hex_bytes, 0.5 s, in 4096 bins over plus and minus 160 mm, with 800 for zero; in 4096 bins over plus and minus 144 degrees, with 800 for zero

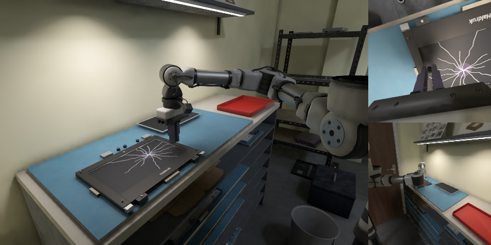R -42 315 654, 1 100 -1, -65 0 -76, 11. Base. Camera 376, -1 36 93, 100 2 0

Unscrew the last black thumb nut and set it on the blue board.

243B098108007FDB6AEF3800800800
